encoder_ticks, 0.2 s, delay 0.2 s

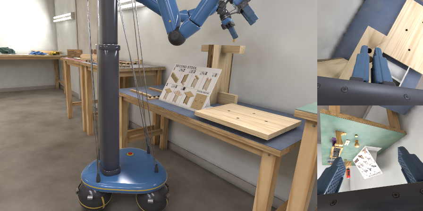R joints 50 14 133 2 -104 -4, 394 -577 1220, 46 -49 -74, 71 70 -2, 94. L joints -32 52 56 15 -80 153, 670 -214 1168, 27 -46 -85, -87 -50 -1, 11. Torso joints 822. Base. Camera -505 -1345 1089, 47 85 -26, 88 -47 4
2616,2205,3558,2074,860,2008,94,1688,2642,2686,2213,1143,3785,11,822,0,0,2048

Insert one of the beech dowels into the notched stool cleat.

2617,2205,3557,2075,860,2007,94,1687,2637,2674,2214,1162,3782,0,822,0,0,2048
